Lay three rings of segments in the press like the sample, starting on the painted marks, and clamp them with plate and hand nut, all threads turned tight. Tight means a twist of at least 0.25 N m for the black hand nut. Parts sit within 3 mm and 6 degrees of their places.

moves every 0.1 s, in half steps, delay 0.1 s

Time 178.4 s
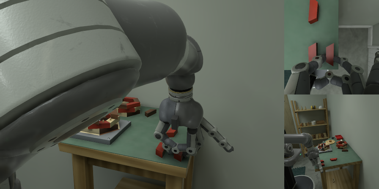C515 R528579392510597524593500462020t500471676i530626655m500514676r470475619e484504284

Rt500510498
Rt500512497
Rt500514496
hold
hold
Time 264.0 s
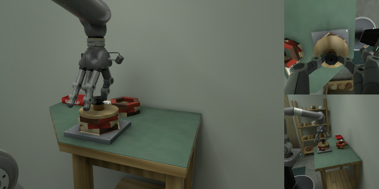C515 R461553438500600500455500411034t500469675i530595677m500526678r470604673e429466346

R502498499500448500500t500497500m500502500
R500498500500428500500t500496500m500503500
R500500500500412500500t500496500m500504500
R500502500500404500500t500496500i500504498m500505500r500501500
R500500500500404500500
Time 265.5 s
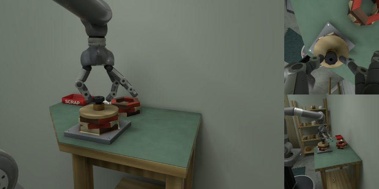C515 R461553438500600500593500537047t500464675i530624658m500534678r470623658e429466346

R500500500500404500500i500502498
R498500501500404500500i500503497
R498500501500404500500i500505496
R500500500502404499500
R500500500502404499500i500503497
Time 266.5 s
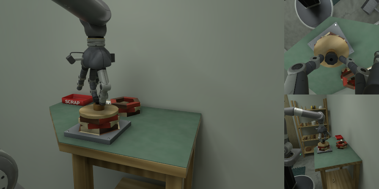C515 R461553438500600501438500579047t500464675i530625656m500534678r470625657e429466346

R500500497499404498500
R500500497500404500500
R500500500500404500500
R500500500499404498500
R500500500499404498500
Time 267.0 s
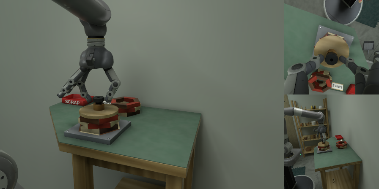C515 R461553438500600501400500498047t500464675i530624657m500534678r470625657e429466345

R502500499500430500500
R502500499500470500500
hold
hold
R500498500500508500500t500504501m500495500
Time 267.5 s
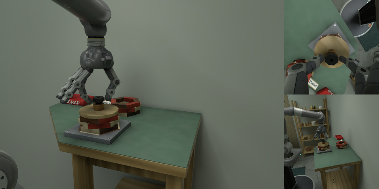C515 R461553438501600501414501450047t500464675i530624657m500534678r470625657e429466345

R500498500500516500500t500508501m500493500
R500500500500530500500t500505499i500498502m500491498r500498502
R500502500500548500500t500503500i500500499m500497500r500500501
R500500500500572500500t500503499m500496499
R500500500501590502500t500512497i500497502m500483495r500496503
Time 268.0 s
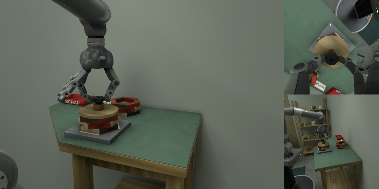C515 R461553438501600500404501471037t500469676i530623658m500529678r470624657e429466345

R498500501501596502500t500520494i500495505m500470489r500493506
R501500502500596500500t500524491i500494505m500465485r500491507
R501500502500596500500i500492506m500467486r500493505
R501498502500596500500i500492506m500466486r500495504
R501498502501596502500t500523492i500492505r500498501
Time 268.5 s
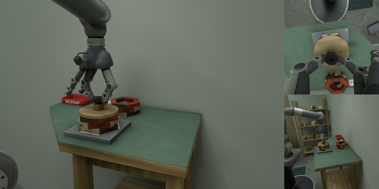C515 R461553438501600500418500557033t500471675i530617663m500527678r470611668e429466346

R501498502501596502500i500492505
R501498502500596500500i500492505r500501500
R503498503500596500500i500492505
R503498503502596499500i500492505r500503498
R504500502502596499500i500492504r500500499
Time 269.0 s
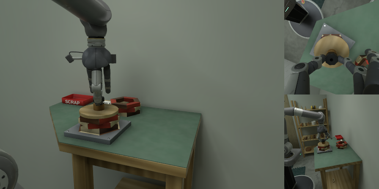C515 R461553438500600500497500600033t500471676i530606670m500527678r470607671e429466346

R503500500500596500500i500492504r500497502
R503498500500596500500
R503498500500596500500i500496502r500495503
R504500499502596499500r500498501
R504500499502596499500
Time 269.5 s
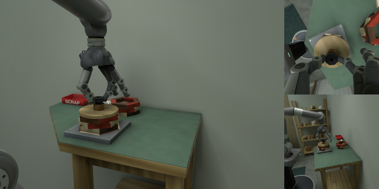C515 R461553438500600500578500563033t500471676i530596676m500527678r470605672e429466346

R504498499500596500500r500499500
R504500499501596502500
R504500499502596499500r500497501
R503498497500596500500r500496502
R503500497500598500500
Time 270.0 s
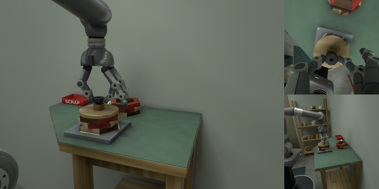C515 R461553438500600500597500476033t500471676i530595676m500527678r470601674e429466346

R503500497500598500500r500496502
R503498497500596500500
R503500497500596500500
R502500499500598500500
R502500499500600500500r500498500
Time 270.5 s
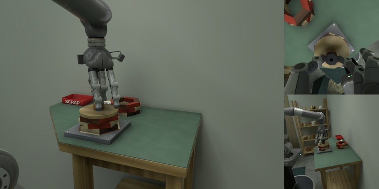C515 R461553438500600500540500408033t500470676i530595676m500527678r470597676e429466346

R500500497500600500500
R500500497500600500500
R500500500500480500500 B500500500
hold
hold
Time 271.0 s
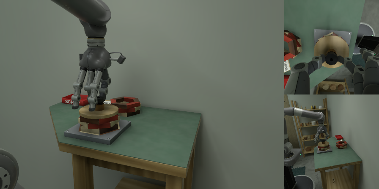C515 R461553438500600500479500402033t500470676i530595676m500527678r470595676e429466346

hold
hold
Rt500516495m500476491
Rt500505499m500493498
R500498500t500499500m500501500
R500496500t500498500m500502500
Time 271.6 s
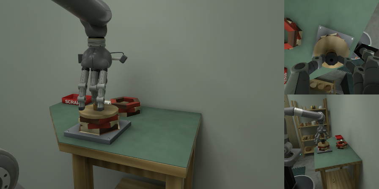C515 R461553438500600500493500400033t500471676i530595676m500527678r470595676e429466346

R499486498t500497500m500503500
R500470500500498500500t500496500i500502499m500504500r500502499
R502438499t500486500i500515492m500513500r500514493
R502410496500498500500t500479500i500520489m500520500r500517491
R505400482500488500500t500482500i500520488r500520488
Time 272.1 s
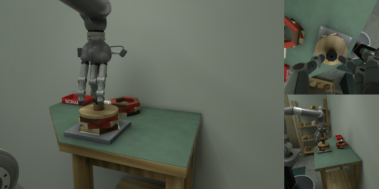C515 R461546438500600500495500400045t500465676i530598675m500533678r470598675e428466345

R512410465500474500500i500516489r500515490
R521440439498454501500i500511491r500512491
R525470417498438501500r500509493
R527488410500432500500i500504496
R527498415499436498500
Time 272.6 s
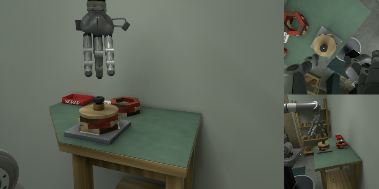C515 R465526425500600501528501404079t500448676i530622659m500550678r470621660e423465335

R518502442497456500500r500501499
R512502468497476500500
R505500488
hold
R500500500500500500500
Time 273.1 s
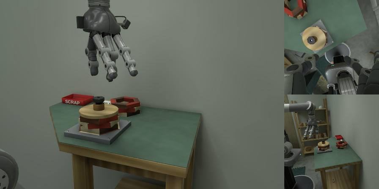C515 R469526411500600501560500420079t500448676i530624657m500550678r470624657e418465326

hold
hold
hold
hold
hold
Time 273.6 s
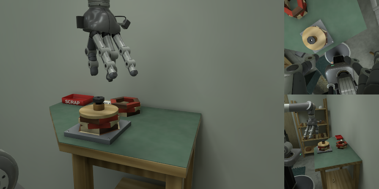C515 R469526411500600501560500420079t500448676i530624657m500550678r470624657e418465326

hold
hold
hold
hold
hold
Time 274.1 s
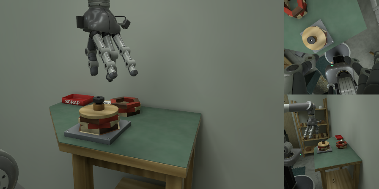C515 R469526411500600501560500420079t500448676i530624657m500550678r470624657e418465326

done
